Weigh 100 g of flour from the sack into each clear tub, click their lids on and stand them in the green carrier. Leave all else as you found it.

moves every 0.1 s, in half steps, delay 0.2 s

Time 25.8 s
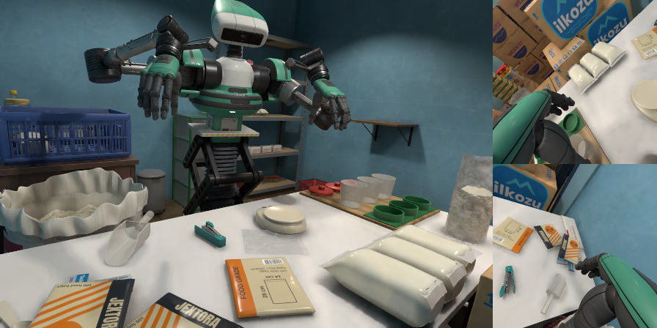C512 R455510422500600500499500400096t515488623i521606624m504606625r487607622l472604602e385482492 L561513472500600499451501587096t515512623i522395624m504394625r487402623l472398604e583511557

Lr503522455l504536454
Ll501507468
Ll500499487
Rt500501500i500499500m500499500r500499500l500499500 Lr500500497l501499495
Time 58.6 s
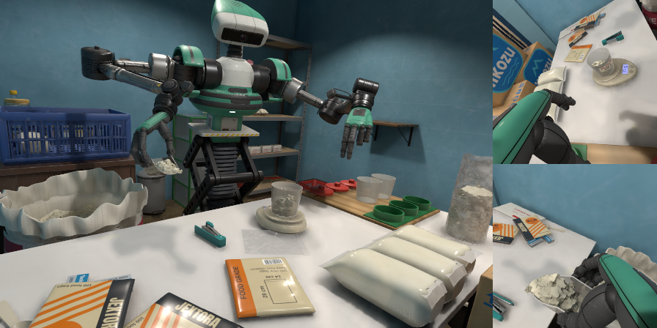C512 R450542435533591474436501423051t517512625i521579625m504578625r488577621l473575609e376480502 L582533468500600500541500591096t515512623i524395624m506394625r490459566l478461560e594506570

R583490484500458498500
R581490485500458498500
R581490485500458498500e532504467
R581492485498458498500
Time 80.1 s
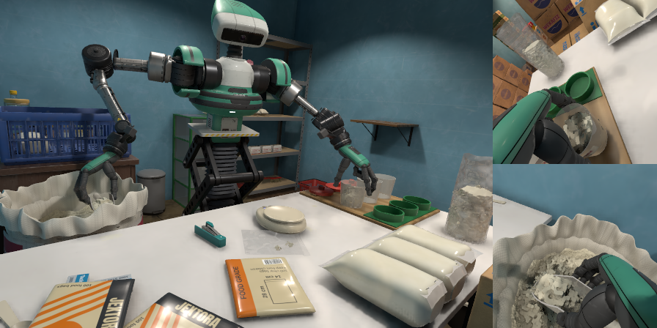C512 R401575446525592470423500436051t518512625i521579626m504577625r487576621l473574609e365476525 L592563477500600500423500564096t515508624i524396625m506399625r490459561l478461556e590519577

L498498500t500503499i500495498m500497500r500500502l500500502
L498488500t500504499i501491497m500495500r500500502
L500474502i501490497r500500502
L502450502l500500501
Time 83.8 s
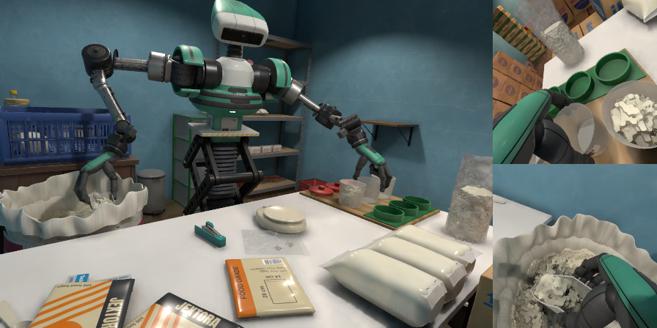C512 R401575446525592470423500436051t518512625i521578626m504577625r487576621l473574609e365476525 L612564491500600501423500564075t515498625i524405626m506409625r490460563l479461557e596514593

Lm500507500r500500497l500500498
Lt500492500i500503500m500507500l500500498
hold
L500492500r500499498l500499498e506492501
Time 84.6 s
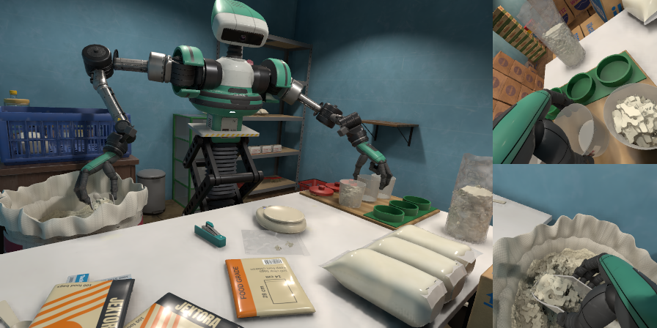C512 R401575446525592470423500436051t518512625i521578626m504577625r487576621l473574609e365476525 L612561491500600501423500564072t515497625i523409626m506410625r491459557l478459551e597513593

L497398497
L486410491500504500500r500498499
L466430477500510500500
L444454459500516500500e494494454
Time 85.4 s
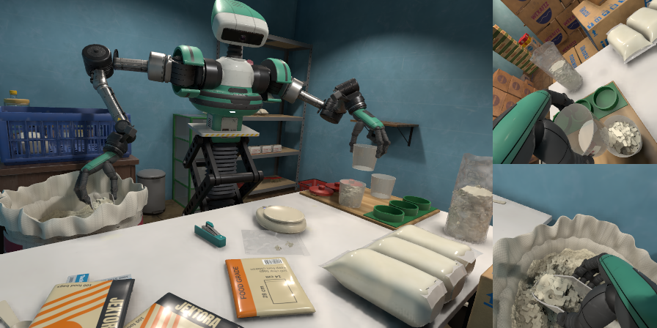C512 R401575446525592470423500436051t518512625i521578626m504577625r487576621l473574609e365476525 L599534482500600500432500573072t515497625i523409626m506411625r490457555l478458551e598507583

L404498433500528500500
L404498433498528500500
L404500433498528500500
Rl500498500 L406498432498528500500e457494434
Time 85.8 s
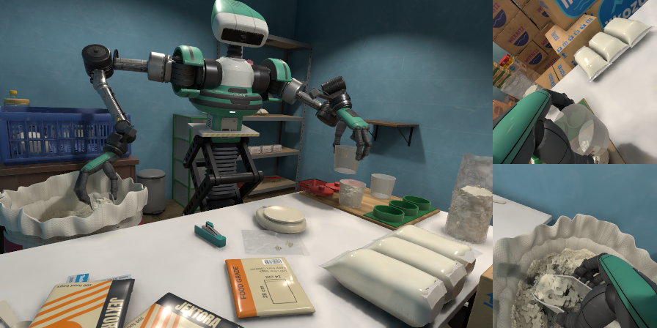C512 R401575446525592470423500436051t518512625i521578626m504577625r487576621l473574609e365476525 L579534467500600501448499586072t515497625i523409626m506411625r490457555l478458551e592509568

L406498432500528500500e453488434
L404498433498528500500e449486435
L404500433498528500500
L404500433498528500500
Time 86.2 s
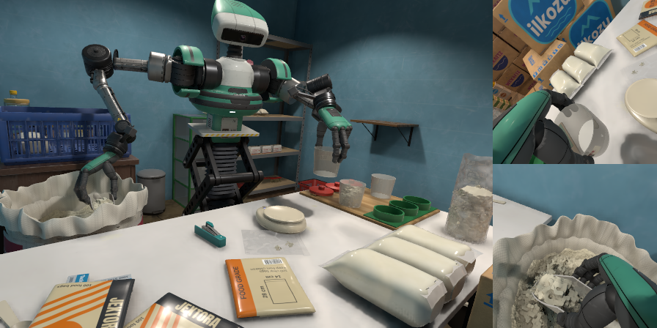C512 R401575446525592470423500436051t518512625i521578626m504577625r487576621l473574609e365476525 L557534451500600501469499595072t515497625i523409626m506411625r490457555l478458551e580507550

L406498432498528500500
L413506437498526500500t499493501i501501500
L427524448498522500500
L449548464498514500500
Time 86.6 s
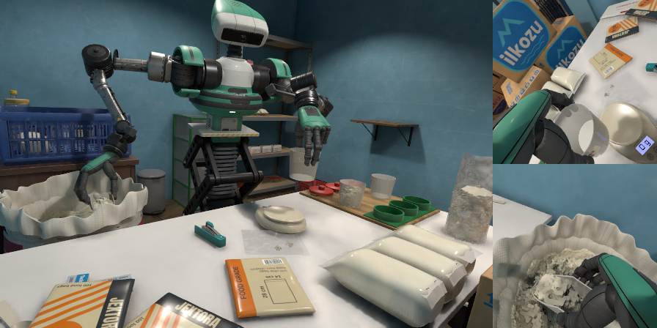C512 R401575446525592470423500436051t518512625i521578626m504577625r487576621l473574609e365476525 L540534439500600501486500599072t515497625i523409626m506411625r490457555l478458551e570505541

L473572481498508500500
L492576493
L500560500
L502534502
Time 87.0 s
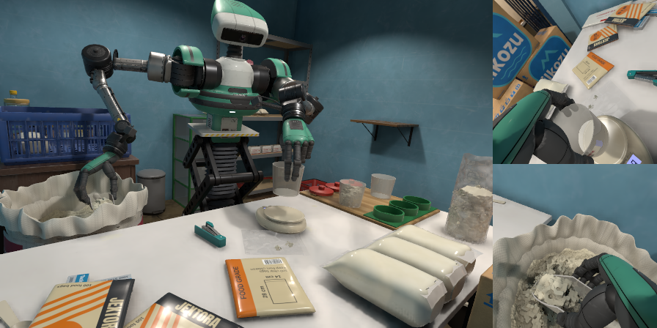C512 R401575446525592470423500436051t518512625i521578626m504577625r487576621l473574609e365476525 L531547432501600500495500600073t514498625i524409626m506410625r490457555l478458551e559506536

L502514502
hold
L500500500
hold
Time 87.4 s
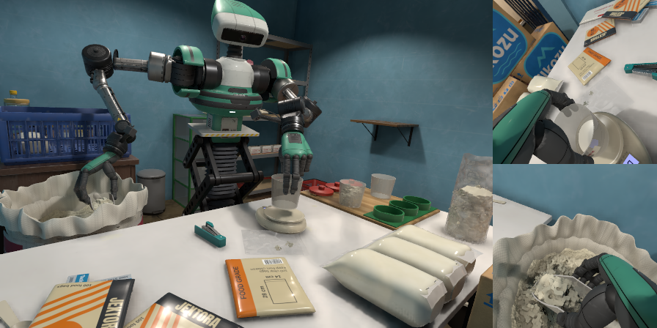C512 R401575446525592470423500436051t518512625i521578626m504577625r487576621l473574609e365476525 L531552432500600500495500600073t514498625i524409626m506410625r490457555l478458551e558508536

hold
R474498530 L500502500
R458498550 L500508500
R486498519 L498514500
R530496467 L498518500t501493500i499502500
R536486458 L500520498
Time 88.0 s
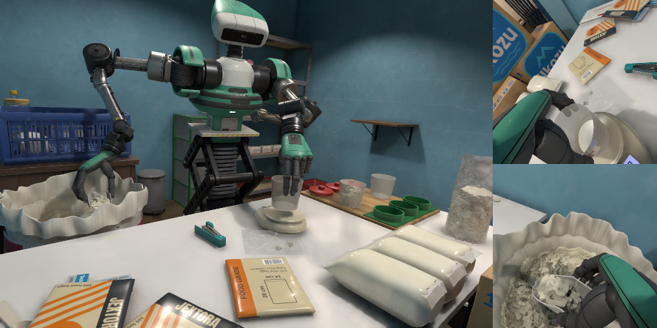C512 R396575451525592470423500437051t518512625i521578626m504577625r487576621l473574609e364474530 L531553431500600500495500600073t514498625i524409626m506410625r490457555l478458551e558509536

R516468478500498500500 L501516496t501495500i499501500m500505500
R501434496500496500500 L500506500t500499500i501500500m500502500
R498408500498494500500e490476559 Lt499501500i501499500m500499500
R508400500498490500500e494478559 Lt499501500i501498500m500498500
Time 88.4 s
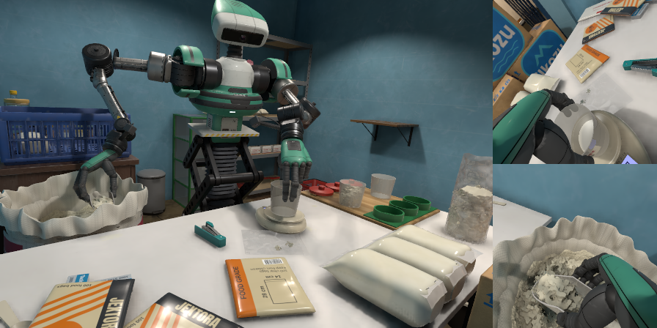C512 R401572445526592470423500436051t518512625i521578626m504577625r487576621l473574609e365475527 L531556431500600500495500600072t515497625i523410626m506411625r490457555l478458551e557510536

R522408495498488500500 Lt499502501i500497500m500498500
R545428490498484500500 Lt500502501i500497500m500498500
R567446488498482500500 L500496498i500499500m500499500
R589468487500478498500 L500486500t500506499i500494500m500491500r500501502l500501501e505488497
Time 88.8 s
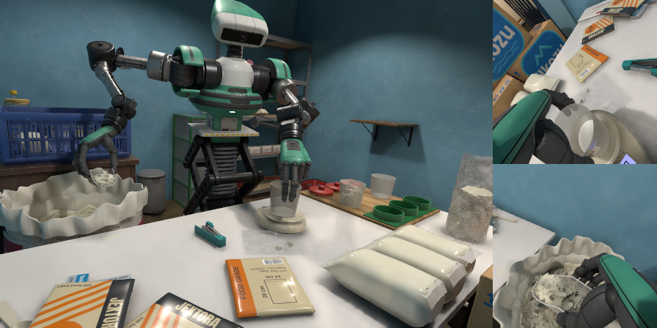C512 R403553445527592471427500432051t518512625i521578626m504577625r487576621l473574609e363470538 L531556432500600500495500600077t514500625i524407626m506408625r490457555l478458551e557510536

R603480486500476498500 L500470500t501511497i499491499m500486500r500502506l501502505
R611486484500474498500 L502448502i499490498r500501504l500501504
R613488484498474498500 L509434506502502500500t501506499m500495500r500503504l501502504
R613488482498472498500 L536440525502508500500t500502500r500502504l500501504
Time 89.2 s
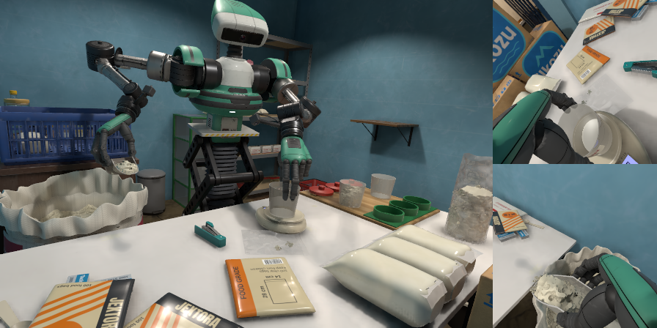C512 R419545443532591474438499422051t518512625i521578626m504577625r487576621l473574609e364471532 L531553431500600500495501600092t515507624i524400626m506399626r490458558l478459552e558508536

R613488482500470498500 L565456545500516502500l501501504
R613486482500470498500 L587474563500522502500
R612486480500468498500 L596478567500526502500r500500502
R611488476500466498500 L599482569502526500500l500500501e582502566
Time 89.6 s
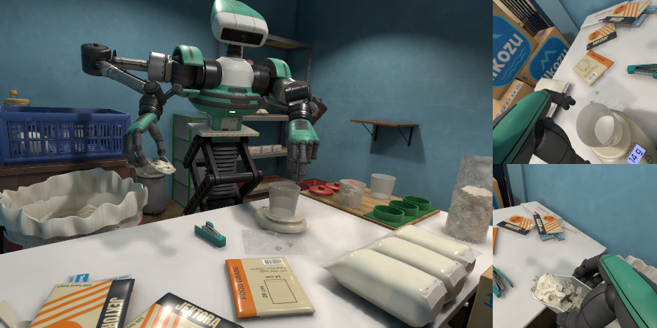C512 R443543440537591481455499411051t518512625i521578626m504577625r487576621l473574609e368475517 L537542436501600500500500600096t515513623i524394624m506394626r490461564l478461558e566507539

R609488475498464498500 L599482569502526500500r500499501e574496568
R609488473498462498500 L597482569502526502500r500499501e566494568
R609486473500460498500 L597480571502526502500
R609488473500460498500 L597482569502526502500
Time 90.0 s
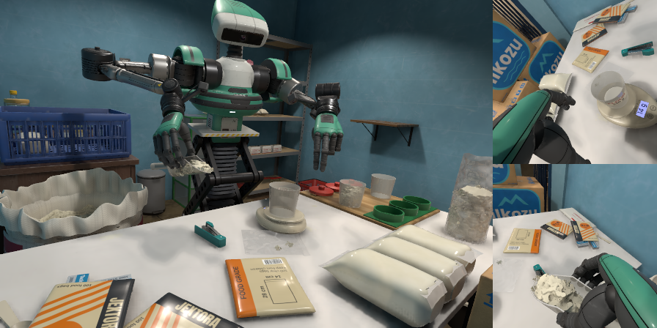C512 R469541435541591491480499402051t518512625i521578626m504577625r487576621l473574609e379481498 L559537452501600499520500598096t515512623i524394624m506394626r490460565l479461560e586507557

R611488472498460498500e568506436 L591482562502524502500
R611488472498460500500e573504439 L570488548502520502500
R606488471498462500500 L546492531502512500500
R595502476499468506500 L520496516500506500500
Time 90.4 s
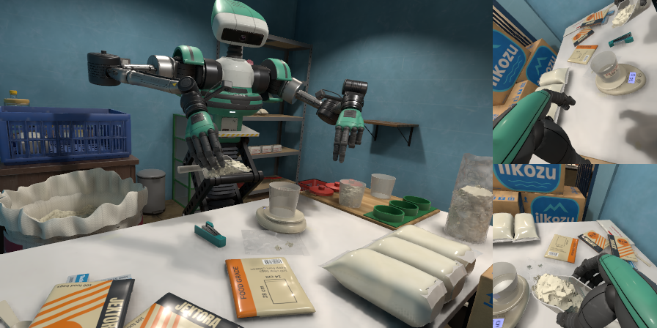C512 R489539431543590502506500400051t518512625i521578626m504577625r487576621l473574609e388484489 L575534464500600500535500594096t515512623i524394624m506394626r490460566l479461560e592506566

R580512481496474511500
R559516487497482513500
R537514492496490511500
R516506497 L500498500
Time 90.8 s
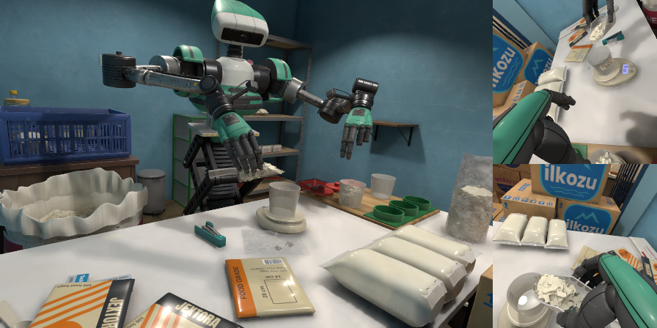C512 R510539426536593511531499405051t518512625i521578626m504577625r487576621l473574609e408486477 L581533468500600500540500591096t515512623i524394624m506394626r490460566l479461560e594505570

R504500499
hold
hold
hold
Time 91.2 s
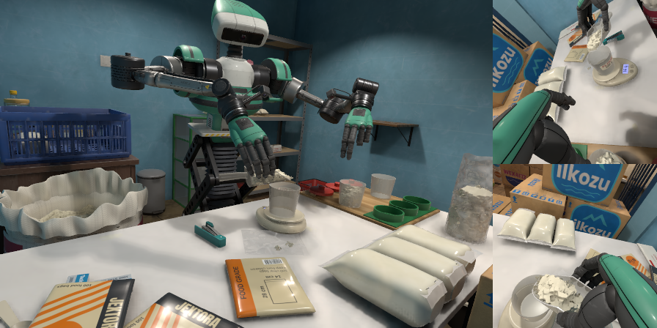C512 R513541425532594511534500406051t518512625i521578626m504577625r487576621l473574609e411486476 L581533468500600500540500592096t515512623i524394624m506394626r490460566l479461560e594505570

hold
R498500500
hold
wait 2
R500496502497500507500
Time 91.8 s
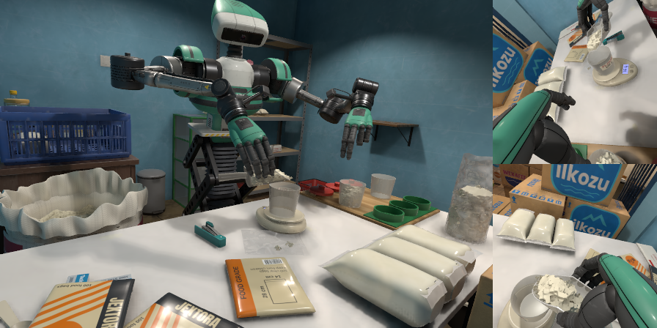C512 R513541425532594511534499406051t518512625i521578626m504577625r487576621l473574609e410486476 L581533468500600500540500592096t515512623i524394624m506394626r490460566l479461560e594505570

R502494502497500513500
R507490505494500522500
R509488506492500528500
R509484506489500535500e546474484
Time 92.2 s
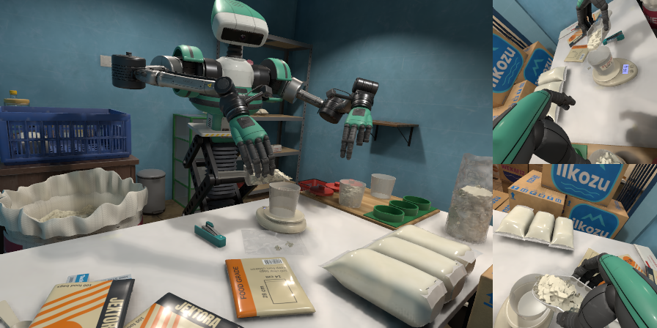C512 R513540425527596509534500406051t518512625i521578626m504577625r487576621l473574609e412486476 L581533468500600500540500592096t515512623i524394624m506394626r490460566l479461560e594505570

R509484506488500537500
R512484508488500537500
R512484508490500537500
R511484506490500539500
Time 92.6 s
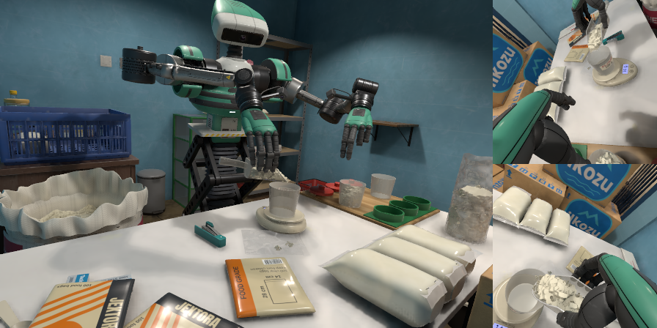C512 R514537426500600500534500406051t518512625i521578626m504577625r487576621l473574609e423481472 L581533468500600500540500592096t515512623i524394624m506394626r490460566l479461560e595506570

R514486507488500539500
R516488507488500539500
R516490507488498537500
R516490507490500537500e573482505
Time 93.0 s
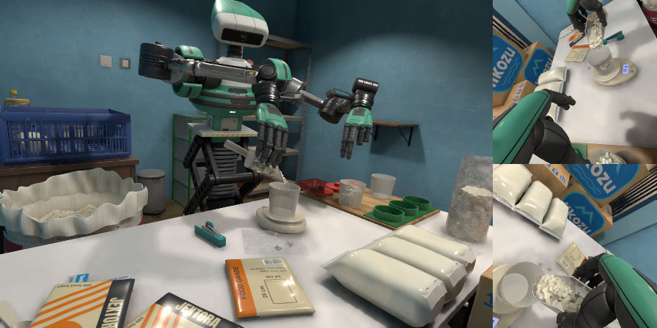C512 R516535427476597493533502406051t518512625i521578626m504577625r487576621l473574609e433478471 L581533468500600500540500592096t515512623i524394624m506394626r490460566l479461560e595505570

R516492507490500537500e575484508
R518492506490500537500e574488513
R518496506489500535500
R513494505491500526500
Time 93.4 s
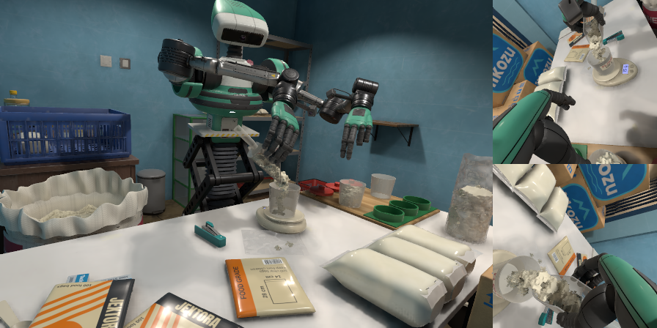C512 R518533428449585485533503406051t518512625i521578626m504577625r487576621l473574609e451474473 L581533468500600500540500592096t515512623i524394624m506394626r490460566l479461560e595506570

R507494503493500516500
R502496502497498507500
hold
R500500500500500500500
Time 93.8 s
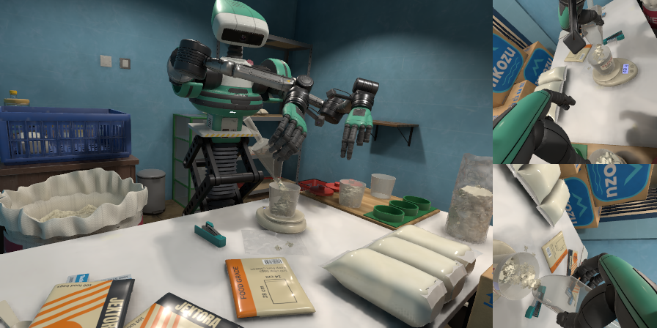C512 R520531428438576481532503405051t518512625i521578626m504577625r487576621l473574609e459474475 L582533468500600500540500592096t515512623i524394624m506394626r490460566l479461560e595506570

hold
hold
hold
hold
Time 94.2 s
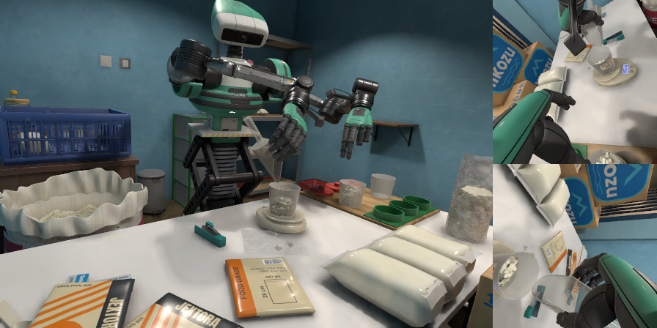C512 R520531428438576481532503405051t518512625i521578626m504577625r487576621l473574609e459474475 L582533468500600500540500592096t515512623i524394624m506394626r490460566l479461560e595506570

hold
R488494501501502496500
R472488502504504489500
R447478499506508478500
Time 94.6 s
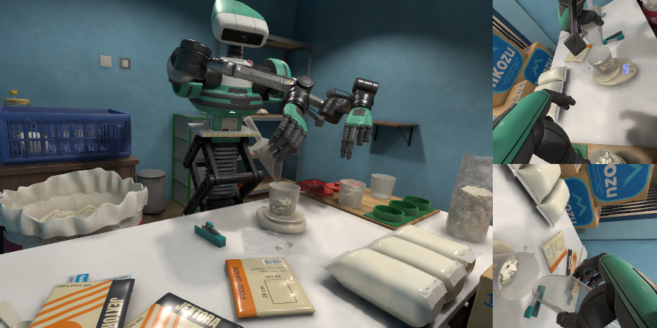C512 R520531428438576481532503405051t518512625i521578626m504577625r487576621l473574609e459474475 L581533468500600500540500592096t515512623i524394624m506394626r490460566l479461560e595506570

R426472499506512472500
R408474501506516472500e383486490
R398482503506518478500e387488500
R390494503503524487500
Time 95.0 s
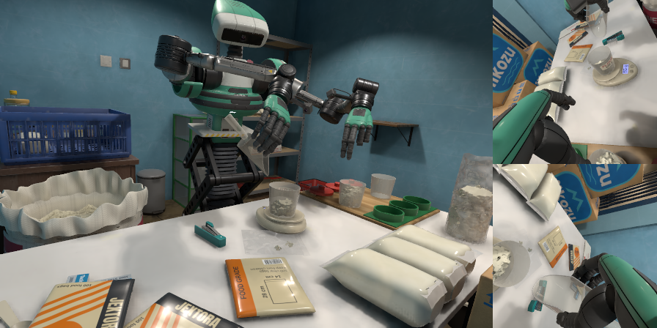C512 R506527429452587489525502403051t518512625i521578626m504577625r487576621l473574609e439472471 L581533468500600500540500592096t515512623i524394624m506394626r490460566l479461560e595506570

R384504504503528493500
R380510505502528498500
R380510505500528500500
R378510506500528500500
